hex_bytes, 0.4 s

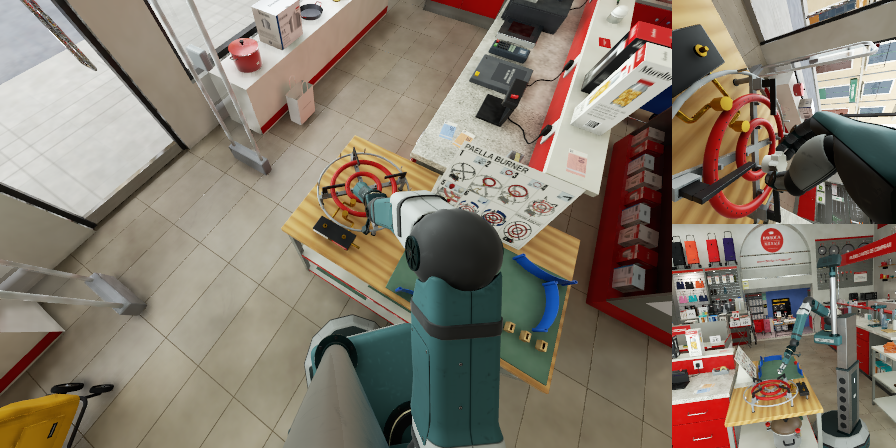R 125 727 442, 43 81 39, -67 0 75, 29, tips 15 24 124, 21 68 125, 4 69 125. Base. Head 77 66. Camera 921, 0 91 41, 100 0 0

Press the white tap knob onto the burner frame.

B979E55726DF804683D9F80D7FE8008068007FF8017F47F6800800800800800
